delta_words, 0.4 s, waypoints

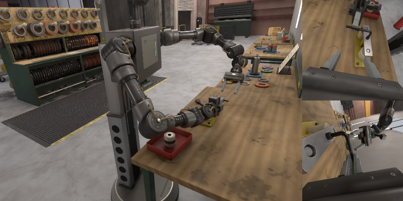R 380 459 997, 69 0 73, 0 -100 0, 8. L 459 443 1102, -46 71 -54, -75 0 66, 68. Base. Camera 592, -3 40 92, 100 7 0

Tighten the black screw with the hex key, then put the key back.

R right 1 up 1 away 2 ccw 3 close 8 L right 24 up 38 away 29 tipaway 0 open 12 B500500500
